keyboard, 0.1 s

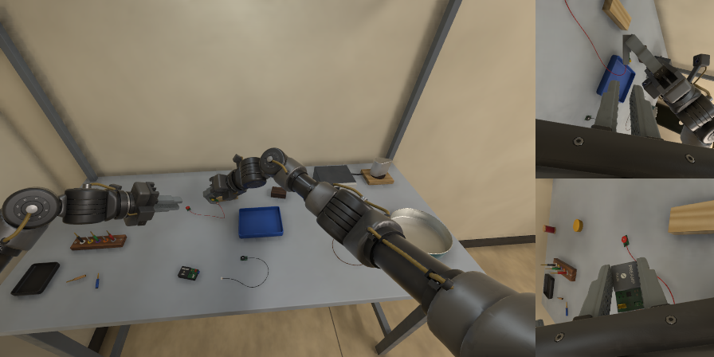R -193 544 558, -73 64 24, 67 58 46, 29. L -265 478 453, 62 55 55, 51 -82 24, 14. Camera 647, 0 65 76, 100 0 0

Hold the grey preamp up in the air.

R> x28 L> d12 f7 w8 k3 q1 l1
